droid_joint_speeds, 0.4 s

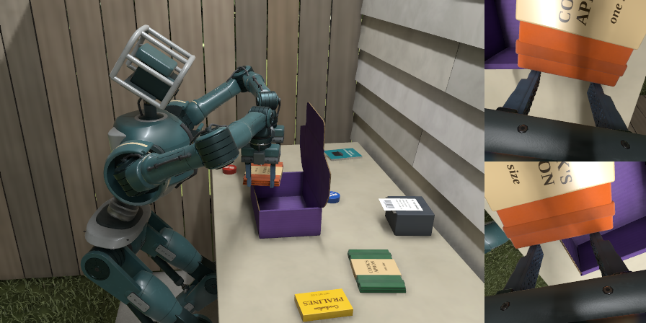R joints 119 25 -99 108 -65 86 -9, 378 -55 941, 0 -2 -100, 100 -3 1, 60. L joints 121 38 -103 113 115 -88 -19, 383 125 941, 1 1 -100, -100 3 -1, 60. Torso joints 252. Base. Camera 500 -1318 1547, -13 91 -39, 99 13 -1

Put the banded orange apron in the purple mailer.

[0.00, -0.01, 0.00, -0.01, 0.00, 0.00, 0.00, 0.46, 0.00, 0.01, 0.00, 0.00, 0.00, 0.00, -0.01, 0.46, 0.000, -0.010, -0.097, -0.135]
